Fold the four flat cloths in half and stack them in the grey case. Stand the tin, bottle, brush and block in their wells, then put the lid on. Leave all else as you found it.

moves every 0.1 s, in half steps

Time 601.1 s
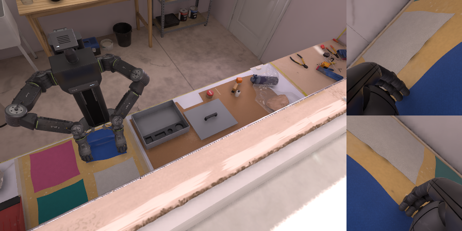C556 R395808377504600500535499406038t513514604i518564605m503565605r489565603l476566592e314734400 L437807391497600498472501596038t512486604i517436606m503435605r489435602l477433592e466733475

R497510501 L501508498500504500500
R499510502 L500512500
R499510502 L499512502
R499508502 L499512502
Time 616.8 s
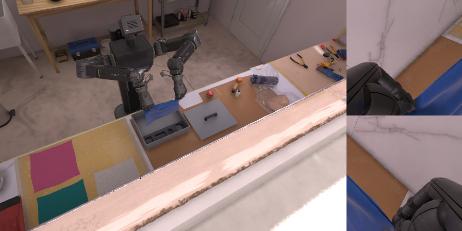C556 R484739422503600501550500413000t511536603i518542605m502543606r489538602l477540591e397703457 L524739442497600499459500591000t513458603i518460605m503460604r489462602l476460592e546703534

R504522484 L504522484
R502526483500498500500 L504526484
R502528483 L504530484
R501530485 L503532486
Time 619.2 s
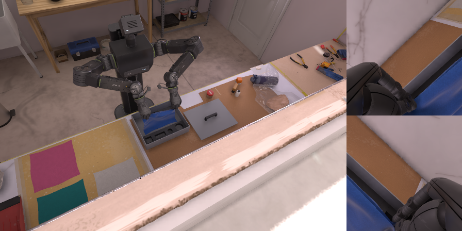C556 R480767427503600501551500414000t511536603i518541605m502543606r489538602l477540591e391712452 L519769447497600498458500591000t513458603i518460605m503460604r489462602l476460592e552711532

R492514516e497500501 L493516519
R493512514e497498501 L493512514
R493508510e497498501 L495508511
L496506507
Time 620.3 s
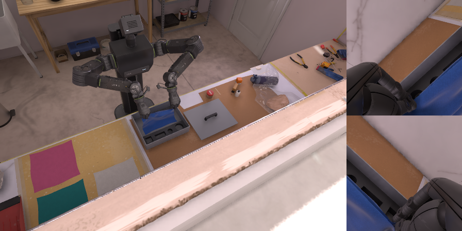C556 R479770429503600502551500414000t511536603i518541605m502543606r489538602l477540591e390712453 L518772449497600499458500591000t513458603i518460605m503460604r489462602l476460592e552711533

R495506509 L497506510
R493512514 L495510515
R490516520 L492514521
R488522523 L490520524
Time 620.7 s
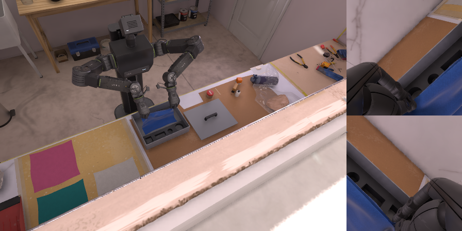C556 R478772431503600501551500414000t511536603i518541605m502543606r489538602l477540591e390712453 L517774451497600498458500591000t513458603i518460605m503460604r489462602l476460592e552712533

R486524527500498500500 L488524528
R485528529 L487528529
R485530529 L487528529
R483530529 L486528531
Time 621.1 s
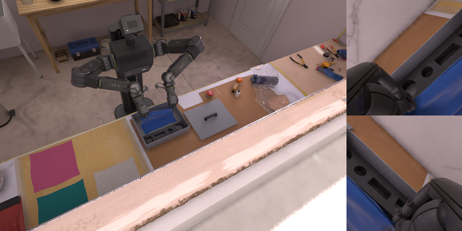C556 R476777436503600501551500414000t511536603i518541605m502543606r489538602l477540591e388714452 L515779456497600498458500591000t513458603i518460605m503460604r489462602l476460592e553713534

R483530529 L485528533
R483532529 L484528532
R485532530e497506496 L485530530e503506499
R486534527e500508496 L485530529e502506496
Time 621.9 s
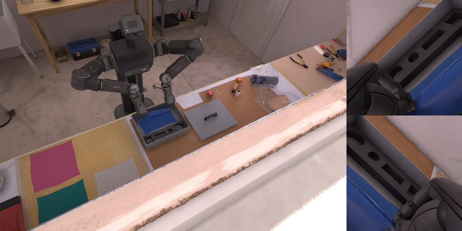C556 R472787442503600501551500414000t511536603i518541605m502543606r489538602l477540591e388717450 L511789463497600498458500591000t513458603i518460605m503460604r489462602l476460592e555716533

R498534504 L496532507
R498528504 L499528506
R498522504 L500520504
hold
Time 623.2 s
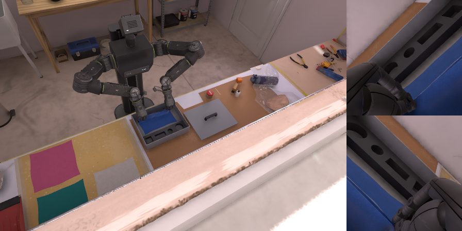C556 R473794441503600502551500414000t511536603i518541605m502543606r489538602l477540591e390721449 L512795463497600499458500591000t513458603i518460605m503460604r489462602l476460592e555719531

R509506482 L510504480
R511506479 L513504480
R512506477501502498500 L514504478
R513506475 L515502474
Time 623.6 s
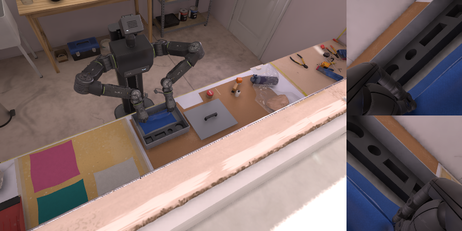C556 R475795438503600502551500414000t511536603i518541605m502543606r489538602l477540591e391722448 L513795459497600499458500591000t513458603i518460605m503460604r489462602l476460592e555720530

R512506472e514504498 L516500472e494502490
R515504471500500500500 L518500469e491502487
R516502468 L518500469
R516502468 L518500469
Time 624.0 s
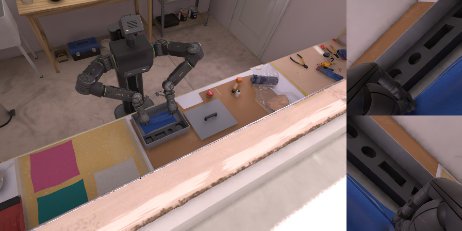C556 R478796432503600502551500414000t511536603i518541605m502543606r489538602l477540591e394722448 L516796453497600499458500591000t513458603i518460605m503460604r489462602l476460592e554721528

R515504470 L517500471
R514504473 L513500475
R511504479 L509504482
R505508485 L505510491
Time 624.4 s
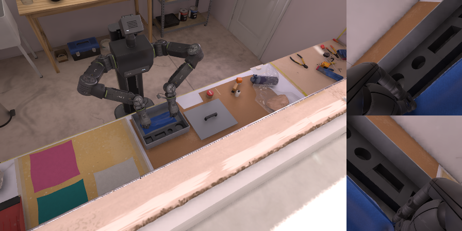C556 R480797428503600502551501414000t511536603i518541605m502543606r489538602l477540591e396724447 L519796449497600499458500591000t513458603i518460605m503460604r489462602l476460592e553722526

R501514494 L503518499
R499520497 L500522504
R498524504 L495524509
R495524511 L492522516
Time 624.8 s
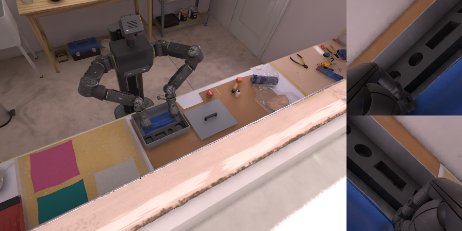C556 R480801427503600502551500414000t511536603i518541605m502543606r489538602l477540591e397726446 L519800449497600499458500591000t513458603i518460605m503460604r489462602l476460592e554724525

R491522518 L489520521
R487518520 L490518524
R487518520 L489518521e501506498
R488516519 L491516518e499504497
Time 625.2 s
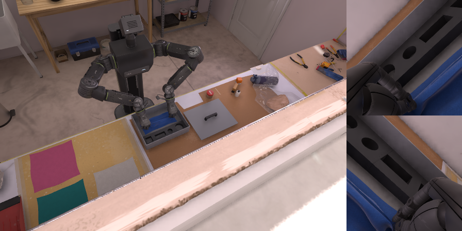C556 R479804430503600502551500414000t511536603i518541605m502543606r489538602l477540591e396728446 L517803453497600498458500591000t513458603i518460605m503460604r489462602l476460592e554725525

R492514516 L493514514e501504498
R494510512 L495512513e501506498
R495508509 L497508510e501504498
L498504508
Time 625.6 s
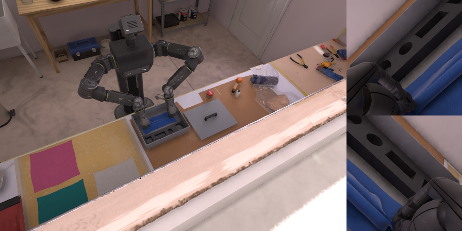C556 R478806432503600502551500414000t511536603i518541605m502543606r489538602l477540591e396729445 L516805454497600498458500591000t513458603i518460605m503460604r489462602l476460592e554726525

L498502504
hold
hold
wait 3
R497496501 L501496503
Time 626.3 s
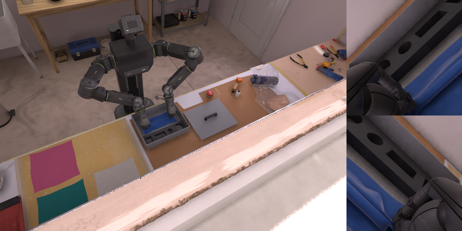C556 R478806432503600502551500414000t511536603i518541605m502543606r489538602l477540591e396729445 L516806454497600499458500591000t513458603i518460605m503460604r489462602l476460592e554726525

R497494501 L501494503
R499490502 L500490500
R498488504 L501488498
R498484504e503486504 L501484498
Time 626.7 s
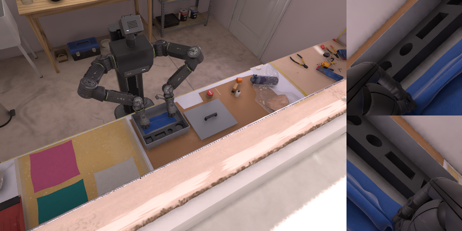C556 R478805432503600502551500414000t511536603i518541605m502543606r489538602l477540591e395728445 L516804454497600499458500591000t513458603i518460605m503460604r489462602l476460592e554726525

R498482504 L503482499
R498480504 L503480499
R498476504 L503478499
R496474503499498502500 L501474498
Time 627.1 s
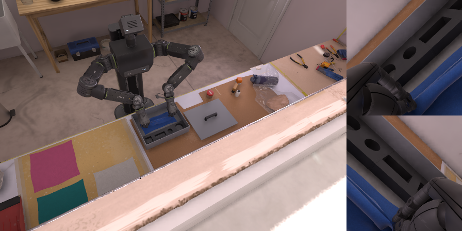C556 R477801432503600502551500414000t511536603i518541605m502543606r489538602l477540591e395726446 L516801453497600499458500591000t513458603i518460605m503460604r489462602l476460592e554724526

R496472503 L500472500
R496470503 L500470500
R498468504 L501468503
R497466505 L501466503
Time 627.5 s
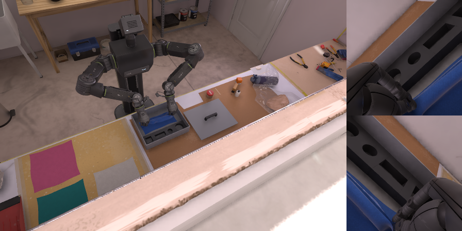C556 R477797433503600502551500414000t511536603i518541605m502543606r489538602l477540591e394723447 L516797453497600499458500591000t513458603i518460605m503460604r489462602l476460592e554722527

R497464505 L500464504e496478512
R496462507 L497462505
R494462508e488478510 L496460507
R493462510e490478511 L495462511
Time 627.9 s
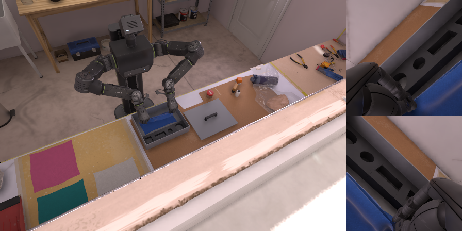C556 R477791433503600502552500414000t511536603i518541605m502543606r489538602l477540591e392720448 L516790454497600498458500591000t513458603i518460605m503460604r489462602l476460592e554718530

R493466510e491480509 L494466512
R495474511 L493474514
R494482512 L493482514
R491490518 L493490519
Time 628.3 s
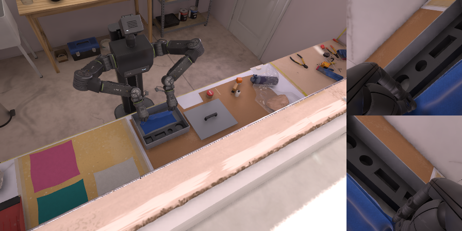C556 R476787435503600502551500414000t511536603i518541605m502543606r489538602l477540591e391717450 L515786455497600498458500591000t513458603i518460605m503460604r489462602l476460592e554715532

R486496522 L490498524
R484500528 L487502529
R483504529 L485504529
R485510529 L485510529
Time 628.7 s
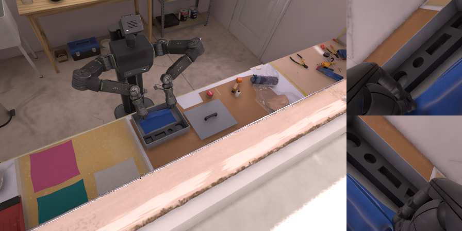C556 R474787439503600502551500414000t511536603i518541605m502543606r489538602l477540591e389717450 L513786459497600498458500591000t513458603i518460605m503460604r489462602l476460592e554715533

R486516527500500500500 L486516527
R489522521 L488522523
R489526517 L491526518
R493528510e507510495 L495530511e500510491
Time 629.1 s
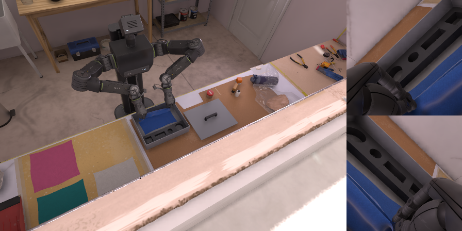C556 R472790442503600502551500414000t511536603i518541605m502543606r489538602l477540591e389719450 L511789463497600498458500591000t513458603i518460605m503460604r489462602l476460592e555716533

R497530505 L500530504
R502528496 L504528497
R505524489 L507524490
R507520481 L510520485
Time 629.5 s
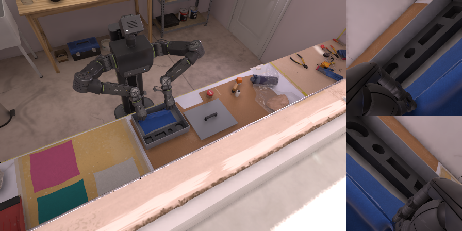C556 R473795442503600502551500414000t511536603i518541605m502543606r489538602l477540591e390720449 L512795462497600499458500591000t513458603i518460605m503460604r489462602l476460592e555718531

R509518478 L513516480
R512518477 L514516478
R511518479 L511518479
R507520486 L506522488
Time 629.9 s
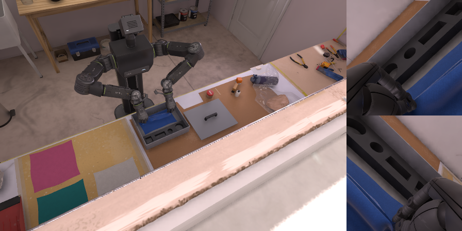C556 R475798438503600502551500414000t511536603i518541605m502543606r489538602l477540591e392723448 L514798458497600499458500591000t513458603i518460605m503460604r489462602l476460592e555721529

R500522496 L502522496
R495520504 L497522505
R493518510 L495518511
R493514514 L493514514
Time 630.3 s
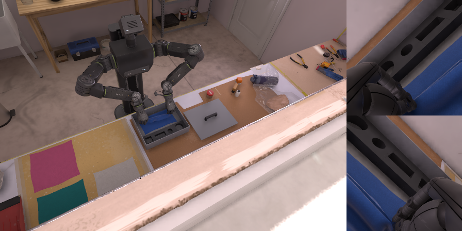C556 R474801438503600502551500414000t511536603i518541605m502543606r489538602l477540591e393725447 L514801459497600499458500591000t513458603i518460605m503460604r489462602l476460592e555723528

R492512516 L494510517e499500497
R492508516 L494508517
R490506515 L492504516
R491502513 L493504514
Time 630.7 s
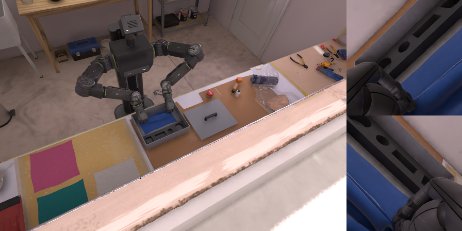C556 R473802440503600502551500414000t511536603i518541605m502543606r489538602l477540591e392726446 L512802461497600498458500591000t513458603i518460605m503460604r489462602l476460592e555723528

R492502512 L494502512
Re504498502
hold
hold
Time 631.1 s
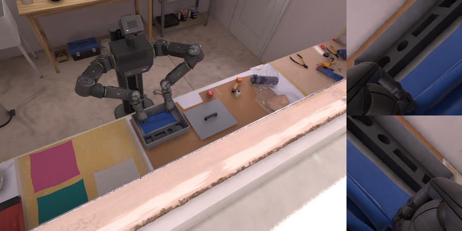C556 R472803441503600502551500414000t511536603i518541605m502543606r489538602l477540591e392725447 L512802462497600498458500591000t513458603i518460605m503460604r489462602l476460592e555723528

R499498502
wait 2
R500498500 L502500501
R502498496 L504500497
R504500493 L505498494
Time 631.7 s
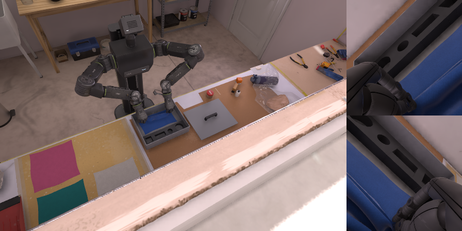C556 R473803441503600502551500414000t511536603i518541605m502543606r489538602l477540591e392725447 L512802461497600498458500591000t513458603i518460605m503460604r489462602l476460592e555723528

R505500491 L507498490
R505500489 L506498488
R506498488 L508500484
R507498486 L509500482
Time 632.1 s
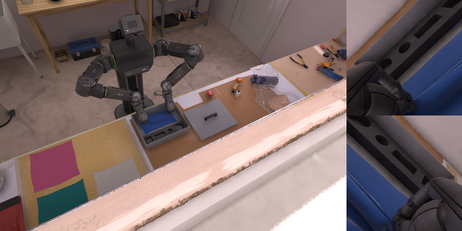C556 R474803439503600502551500414000t511536603i518541605m502543606r489538602l477540591e393725447 L513802459497600499458500591000t513458603i518460605m503460604r489462602l476460592e555723527

R508500484 L511500483
R508502484 L512500481
R509502482 L512502481
R505504485 L511504483
